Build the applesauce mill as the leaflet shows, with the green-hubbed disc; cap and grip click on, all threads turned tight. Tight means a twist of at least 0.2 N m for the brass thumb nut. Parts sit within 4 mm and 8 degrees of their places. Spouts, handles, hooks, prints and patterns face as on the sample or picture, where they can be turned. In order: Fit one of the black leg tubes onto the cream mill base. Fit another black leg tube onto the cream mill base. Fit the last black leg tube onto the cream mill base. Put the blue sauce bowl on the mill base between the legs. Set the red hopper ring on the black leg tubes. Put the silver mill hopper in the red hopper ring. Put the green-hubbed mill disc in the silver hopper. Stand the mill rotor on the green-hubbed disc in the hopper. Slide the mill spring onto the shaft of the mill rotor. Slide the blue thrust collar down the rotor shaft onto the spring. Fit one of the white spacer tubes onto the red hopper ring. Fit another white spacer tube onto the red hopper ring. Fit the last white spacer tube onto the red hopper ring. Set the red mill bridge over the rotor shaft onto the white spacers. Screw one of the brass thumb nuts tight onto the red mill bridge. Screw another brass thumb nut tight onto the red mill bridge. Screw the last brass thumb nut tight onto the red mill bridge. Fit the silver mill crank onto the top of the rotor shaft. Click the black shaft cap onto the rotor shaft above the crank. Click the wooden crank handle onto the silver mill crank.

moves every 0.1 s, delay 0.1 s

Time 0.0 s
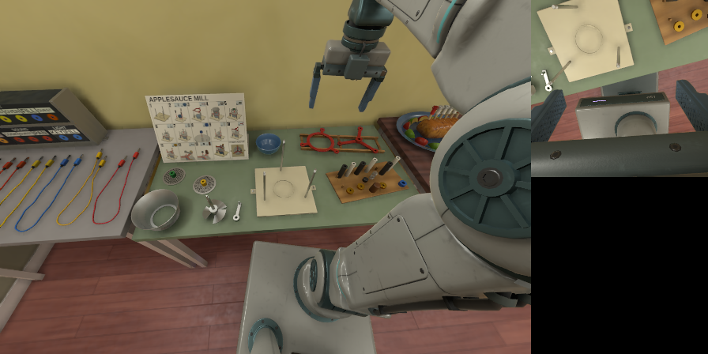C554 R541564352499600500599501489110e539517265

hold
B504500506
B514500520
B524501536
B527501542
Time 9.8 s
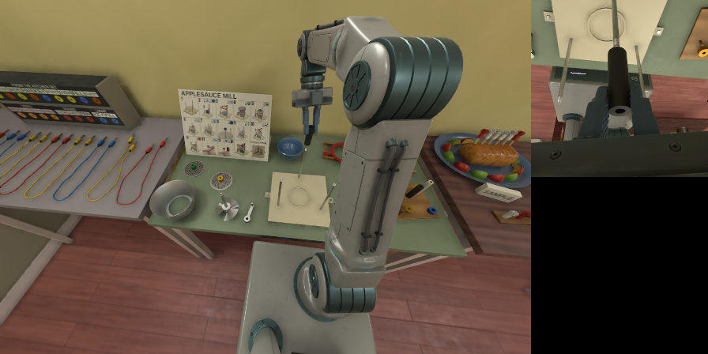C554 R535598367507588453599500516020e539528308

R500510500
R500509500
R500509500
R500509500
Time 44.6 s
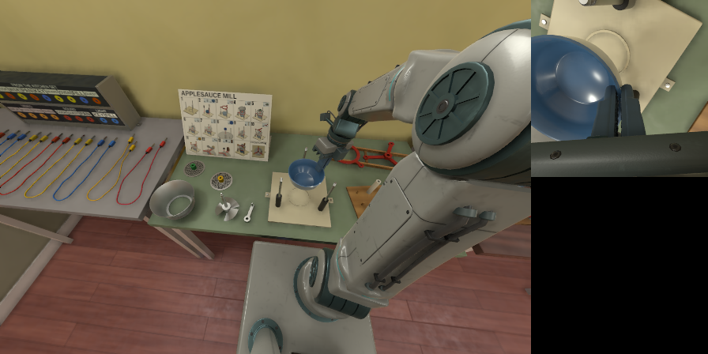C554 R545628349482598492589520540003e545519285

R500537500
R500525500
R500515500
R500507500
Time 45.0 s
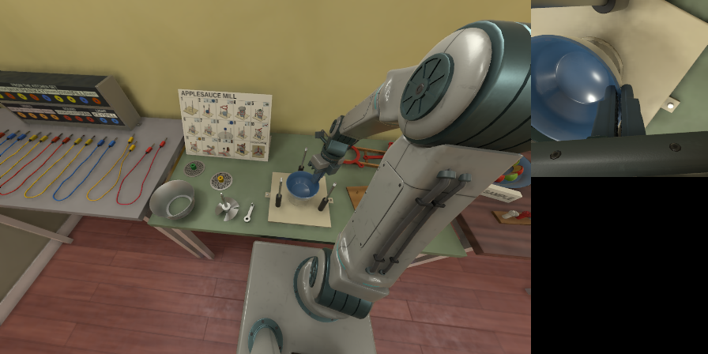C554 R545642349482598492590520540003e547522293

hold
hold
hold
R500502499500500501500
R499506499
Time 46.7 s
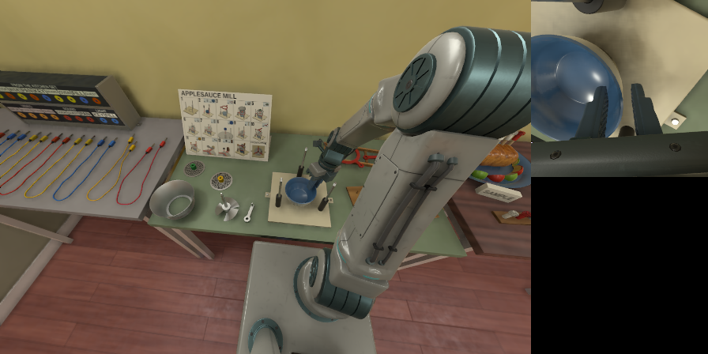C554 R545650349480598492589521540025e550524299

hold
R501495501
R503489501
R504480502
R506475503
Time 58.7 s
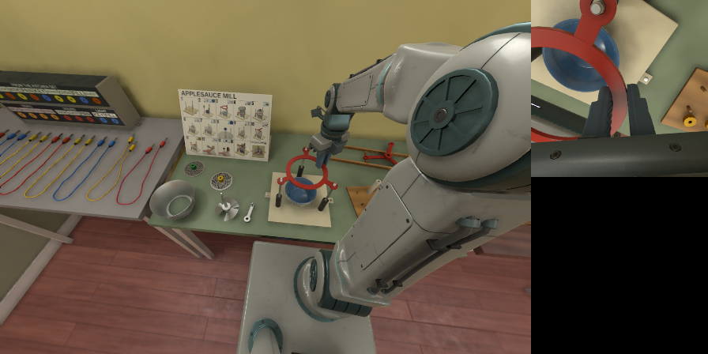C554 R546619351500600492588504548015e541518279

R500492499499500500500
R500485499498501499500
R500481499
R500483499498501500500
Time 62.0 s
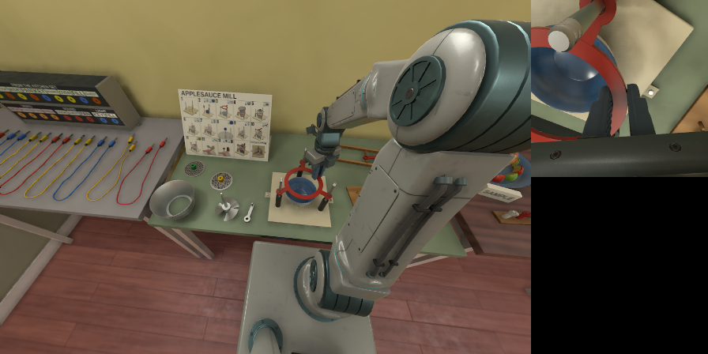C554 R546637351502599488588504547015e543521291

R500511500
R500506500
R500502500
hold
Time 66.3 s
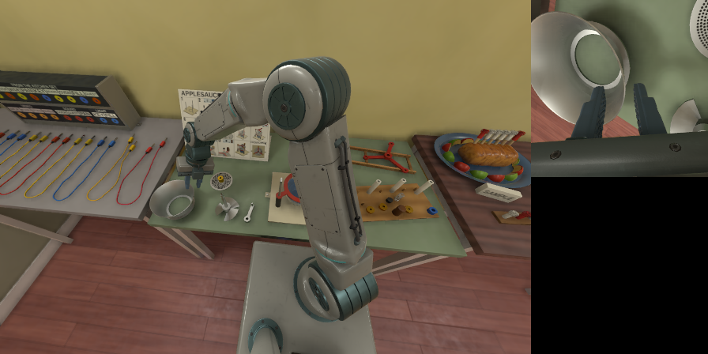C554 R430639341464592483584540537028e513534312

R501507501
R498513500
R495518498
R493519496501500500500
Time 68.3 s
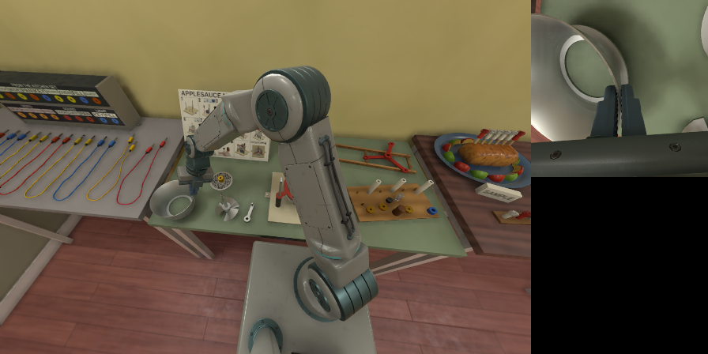C554 R428649340464592484584539537004e508539316

R500495500
R500488500
R500475500
R501464500
R503452500
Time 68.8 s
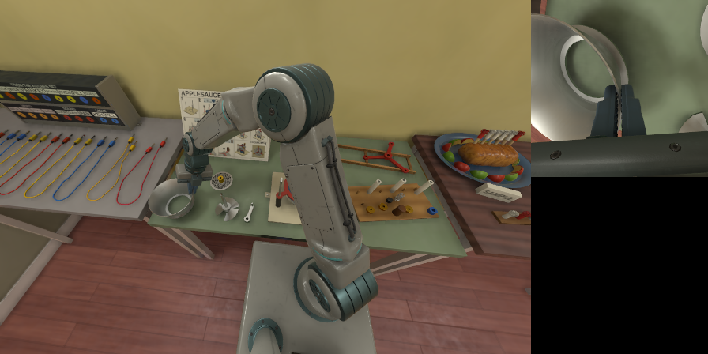C554 R428644340465592484584539538004e509537313

R506445500
R515444501
R524447502
R535455503
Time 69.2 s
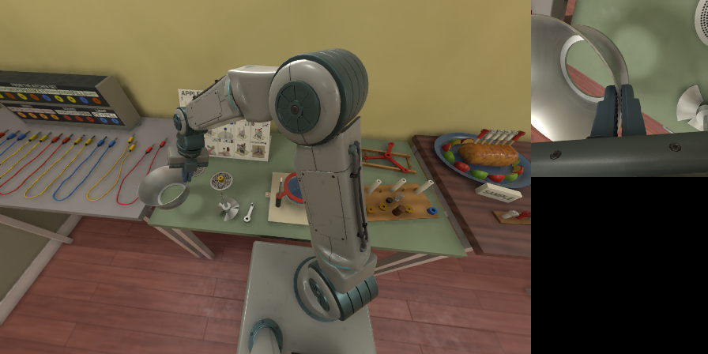C554 R432621340464592484584539538004e519527302

R543463503
R551473504
R555480505
R557485505
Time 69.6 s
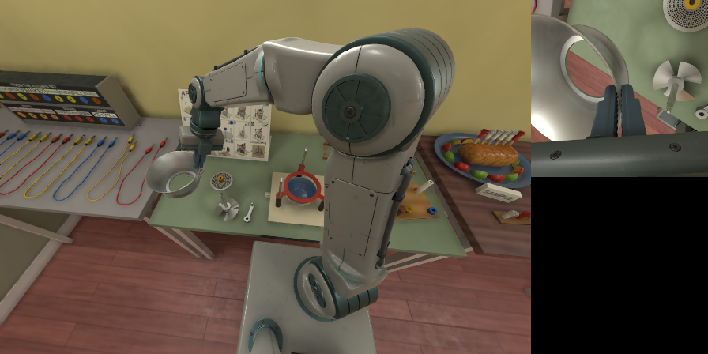C554 R450607342464592484584539538004e529521290

R558486505
R558487505
R558487505
R558488506
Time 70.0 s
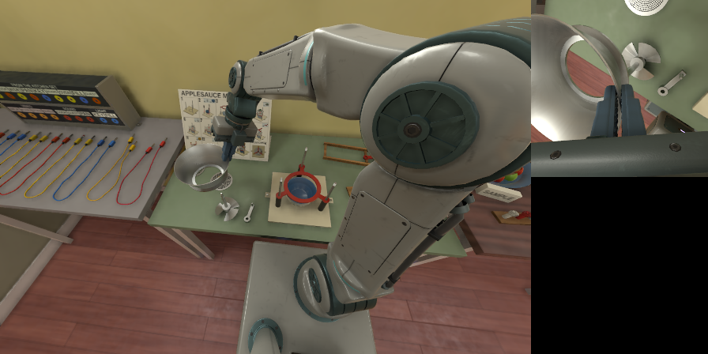C554 R470602344464592484584540538004e534519281

R558487506
R558487505
R558487505
R558488505
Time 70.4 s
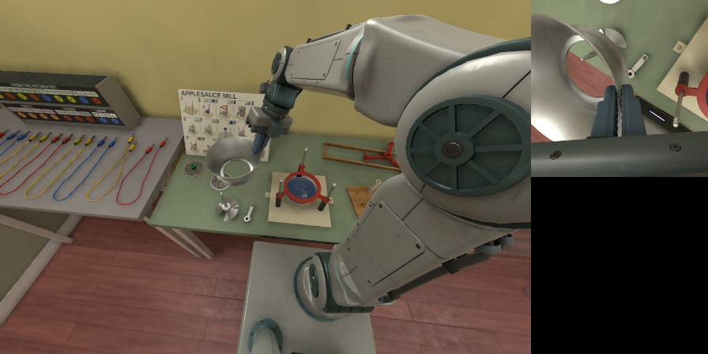C554 R497596346464592484584540538004e538517273

R558488506
R559488506
R559488506
R559493505
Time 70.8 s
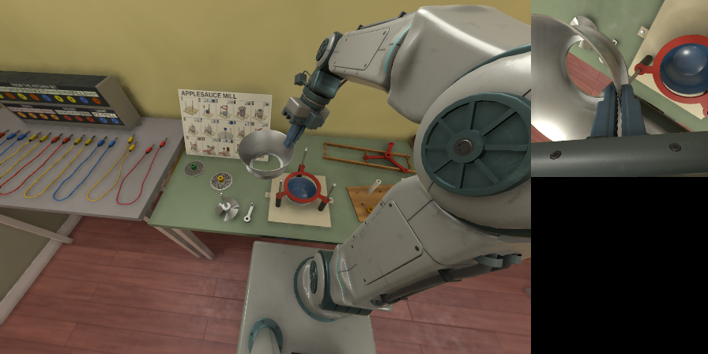C554 R517592348464592484584540538004e540517272

R557502505
R551518505
R543533504
R528546502
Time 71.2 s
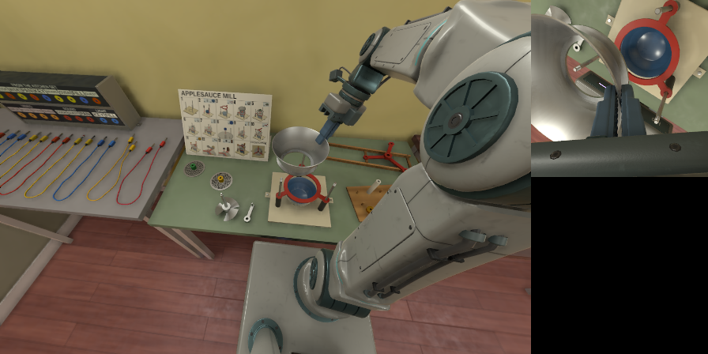C554 R540593351464592485584540538004e543518276

R515552501
R505549501
R502541500
R500528500
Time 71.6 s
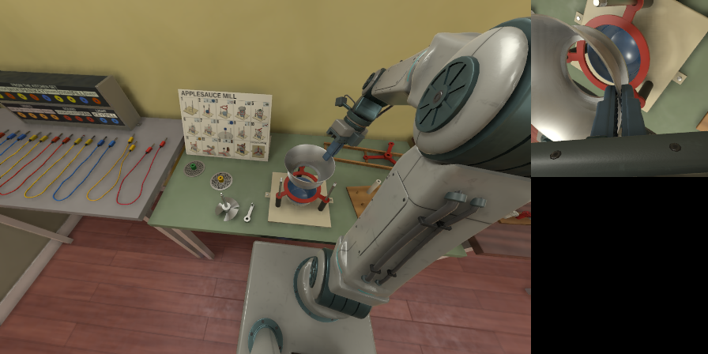C554 R548612351464592485584539538004e546519284

R500517499
R500507500
R500502500
hold
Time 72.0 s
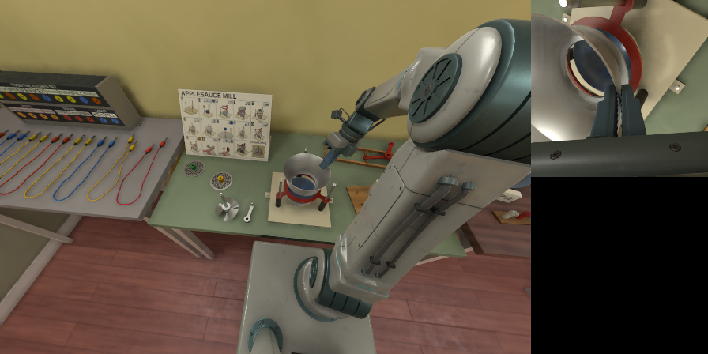C554 R548621351464592485584539538004e547520288

hold
R500503499499500501500
R500508499
R500511499499500501500
R500510499499500501500
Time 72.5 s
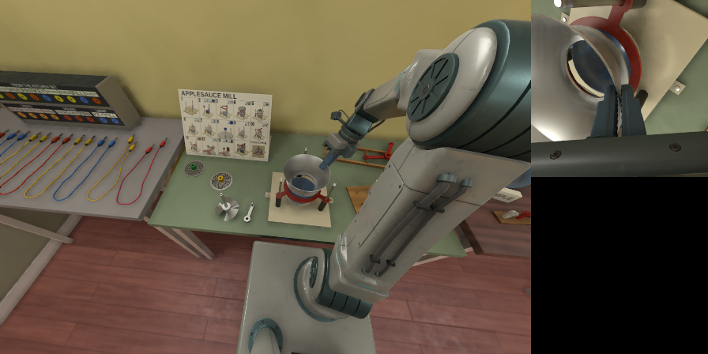C554 R548624351464592484584540538004e548521290

R499510499
R499511500
R499509500
R500506500
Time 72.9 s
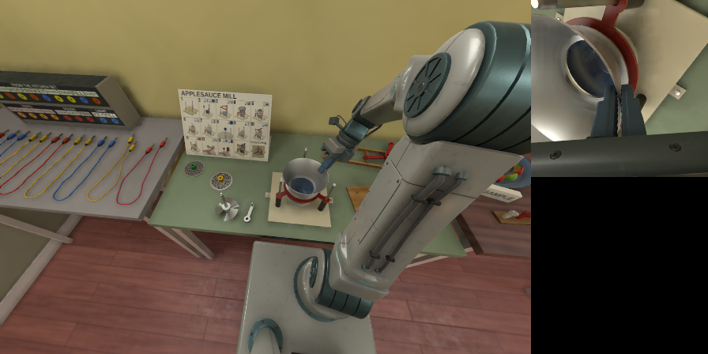C554 R548628351463592484584540537004e548522292

R500503500
hold
hold
R500500500500500500520
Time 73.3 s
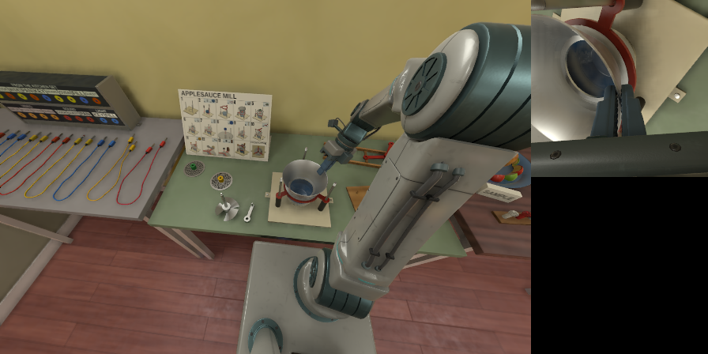C554 R548630351463592484584540537004e549522293

hold
hold
hold
hold
R502496501
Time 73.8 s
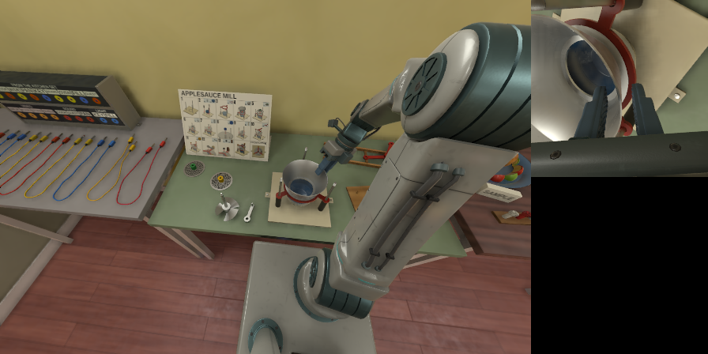C554 R548630351463592484584540537024e549522293

R504490502
R507479503
R508471504
R503463503
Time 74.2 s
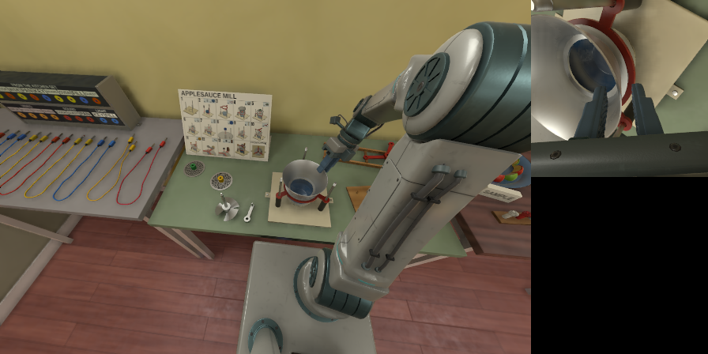C554 R549625352463592484584540537024e549521292

R493461503500499499500
R476468505501499498500
R462482508501499497518
R453499511501499497500
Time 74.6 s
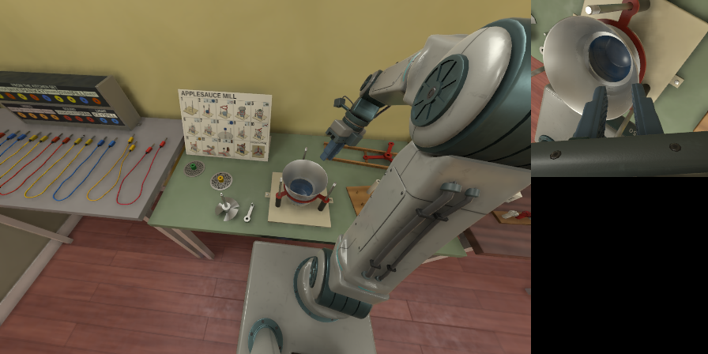C554 R546611353465592484584539538024e546519286

R449510512502498496500
R447516511502498496500
R446517511502499496500
R447517512502499496500
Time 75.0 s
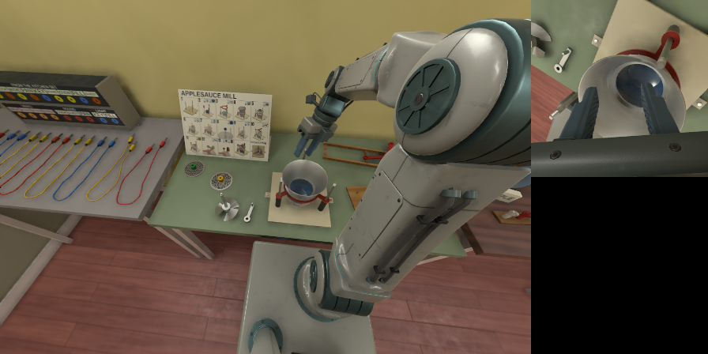C554 R526613358470594485585533541042e542520287

R447517512503499497500
R447517512503498497500
R447516512502498496500
R447517512502499496500
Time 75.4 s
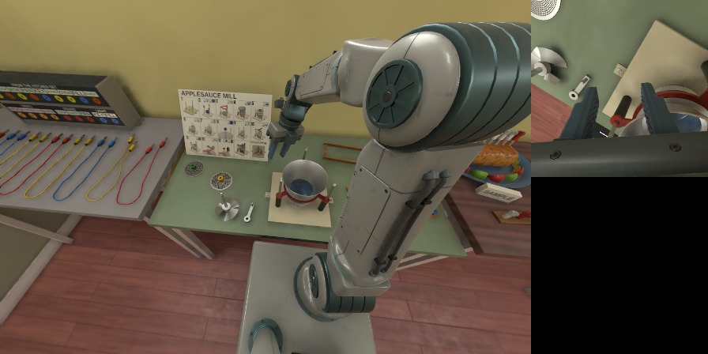C554 R502621363477596488586527544042e536523297

R447517512503499496500
R447516511503499497500
R447516512502498497500
R447517512502499496500
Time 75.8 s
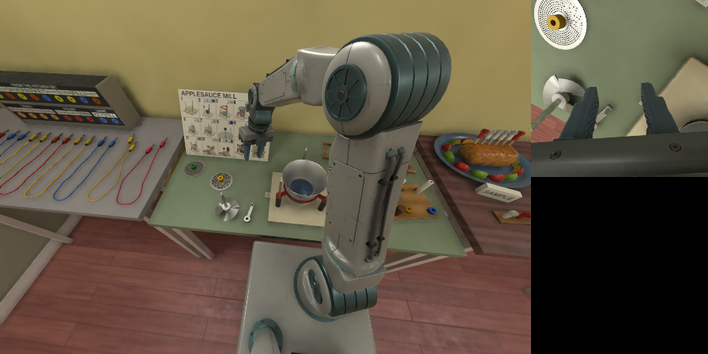C554 R480628367482598490586520546042e526528307

R447517512503499496500
R447517511503499497500
R447516512503498497500
R447517512502498496500
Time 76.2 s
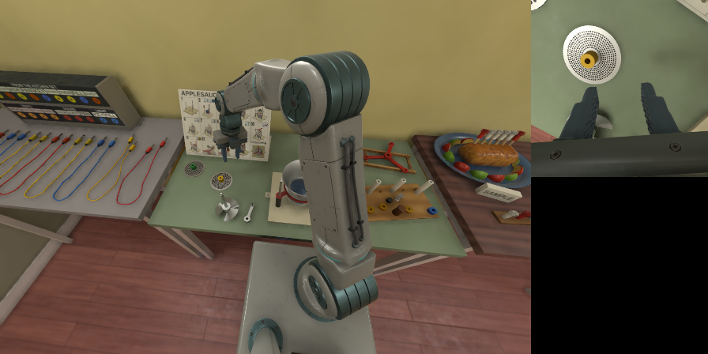C554 R458635372488599493586514548042e513537316

R447517512502499496500
R448517512503499497500
R448516512503499497500
R447516511503498497500
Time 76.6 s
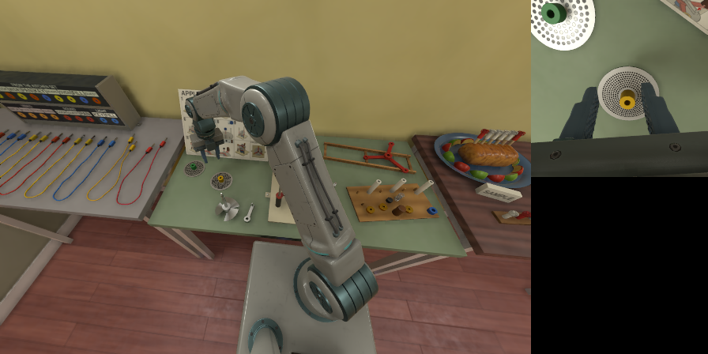C554 R436642377494600496586508551042e496551323

R449517511503499496500
R458518510502499497500
R469519508502499498500
R483517505
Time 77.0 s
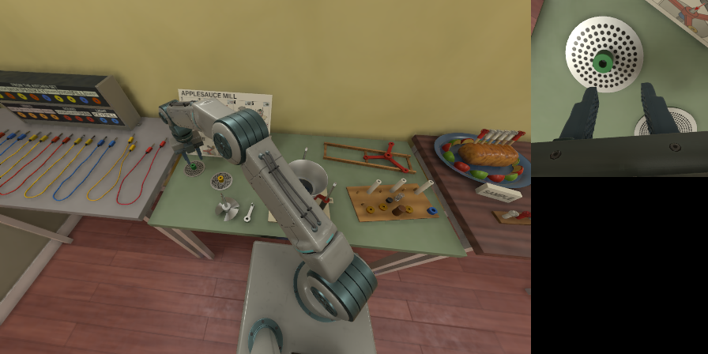C554 R419648380499600498585502552042e484566326

R493513502
R499507501
hold
hold
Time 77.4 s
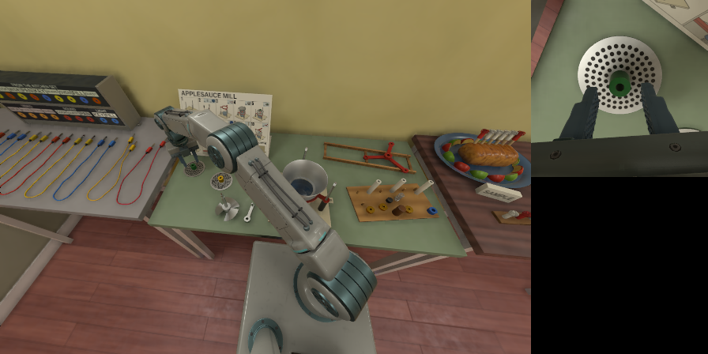C554 R414654382499600499585501553042e480573327

hold
hold
hold
R500503500
R500508501
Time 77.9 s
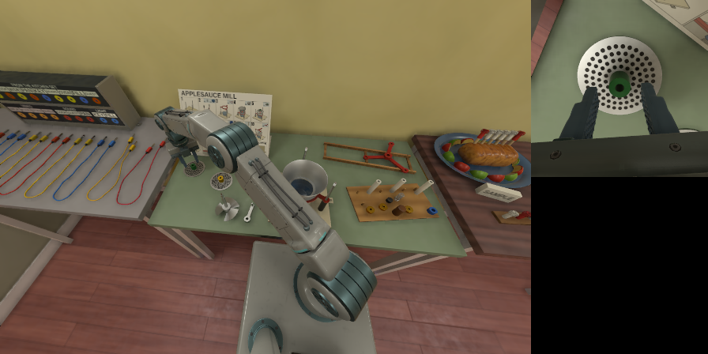C554 R414654382499600499585501553042e480573327

R500514501
R500517501
R500514500
R500509500
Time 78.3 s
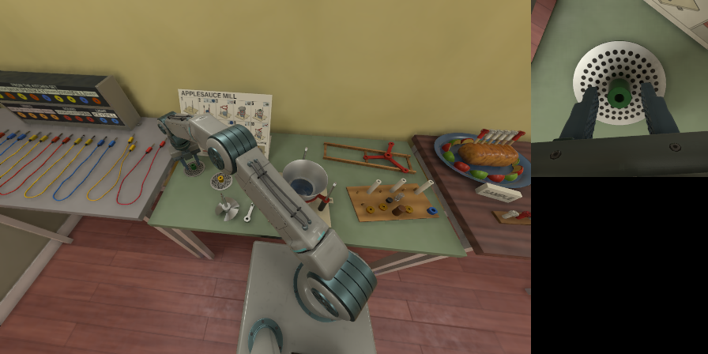C554 R414660382499600499585501553042e479575328

hold
hold
hold
R501500500500500500468
hold
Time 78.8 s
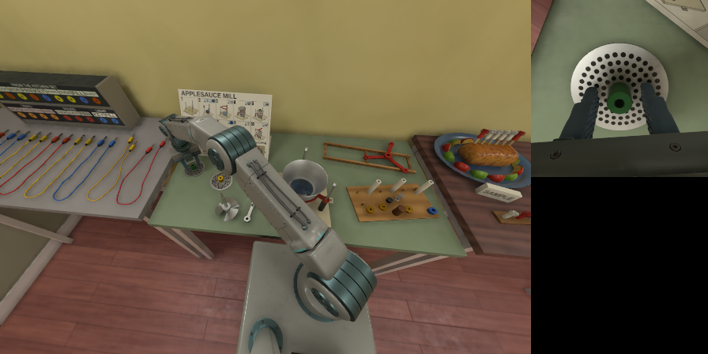C554 R414661382499600499585501553042e479576328

hold
hold
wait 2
R500494500
R500488500
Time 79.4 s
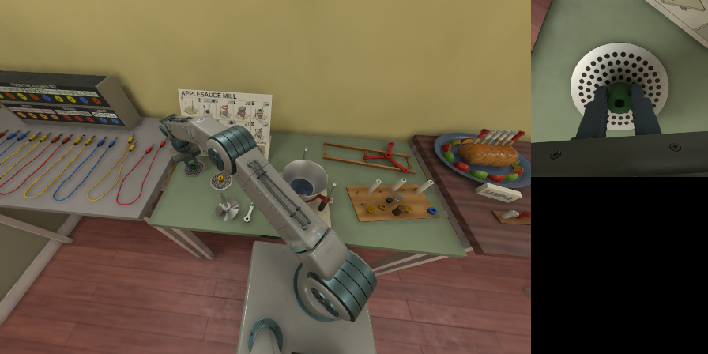C554 R414661382499600499585501553022e479576328

R502476499
R506467498
R516458495500501500500
R527457491
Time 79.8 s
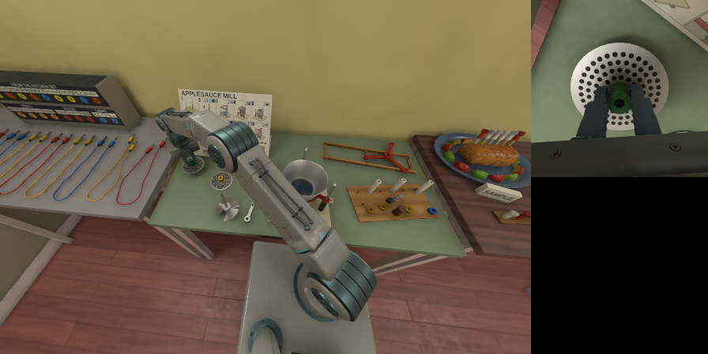C554 R416651381499600499585501553022e482568326

R539462487500501500500
R546470484500501500500
R551477483499502499500
R552480483499502499500
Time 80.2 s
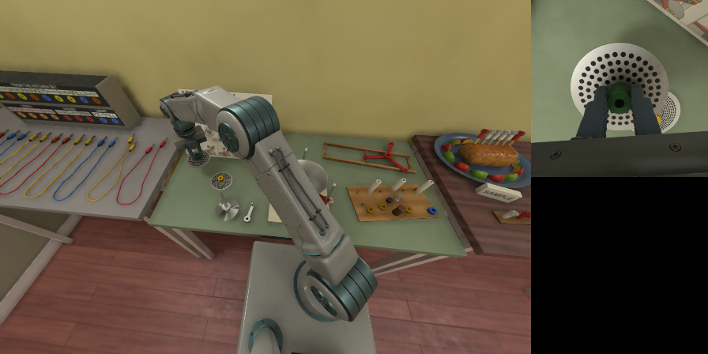C554 R432637376499600500586501551022e496547319

R552482483
R552481483500501500500
R553481482500502500500
R553481482
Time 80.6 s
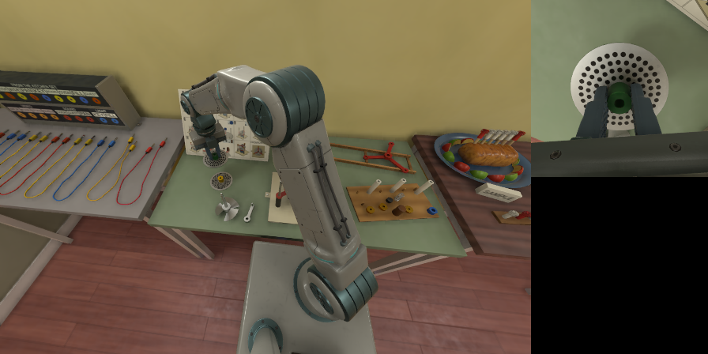C554 R453629369499600500587501549022e511533309

R552481483499502499500
R552481484499502499500
R552481483
R553481483500501500500
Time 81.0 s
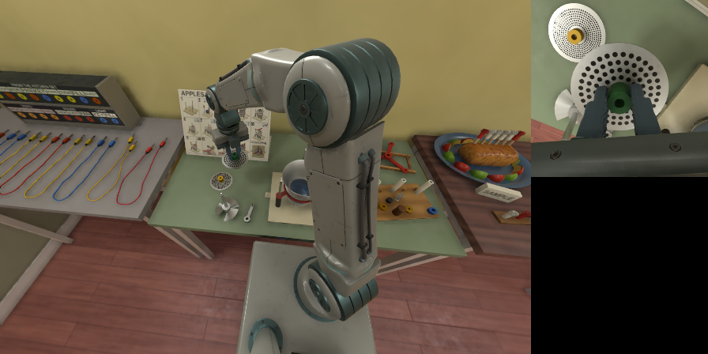C554 R475622362499600499588501547022e523524296

R553481483500502500500
R552482483
R552482483500502499500
R552482483
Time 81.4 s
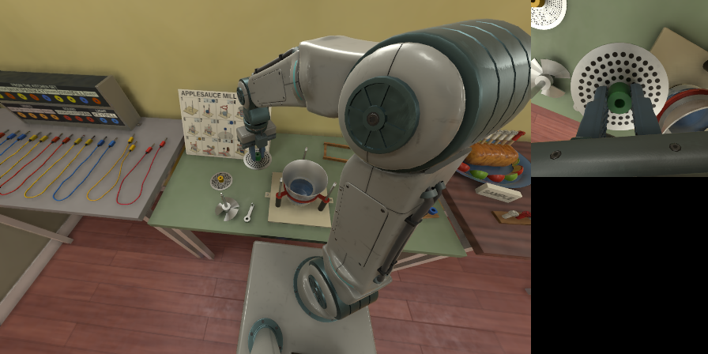C554 R493615356499600500589501545022e531520285

R553483483500502499500
R553486483
R552497483499502500500
R548510484
